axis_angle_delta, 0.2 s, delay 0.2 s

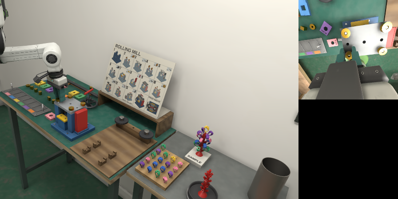R 639 156 163, 13 2 -99, 18 -98 0, 24. Base. Camera 179 -851 741, 66 59 -46, 71 -70 12

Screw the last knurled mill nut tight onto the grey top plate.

position: 0.0 0.0 -0.3; gripper: 3.6
base: 0.0 0.0 0.0
